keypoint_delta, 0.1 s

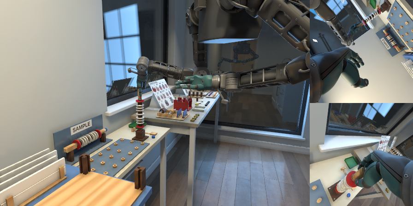R -99 238 1375, 0 100 1, -11 -1 99, 28, tips 16 25 125, 25 68 126, 6 67 125, -10 43 56. L 118 127 918, -94 2 -34, 34 1 -94, 45, tips 15 -17 124, 24 -77 126, 7 -77 125, -10 -40 66. Base. Camera 557, 0 22 98, 100 0 0

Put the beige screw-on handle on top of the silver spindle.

R500500500503500492497500508t499497500i499505500m500505500r500497507 L500500500499500504502500495t500500500i500500500m500500500r500500500 B500500500
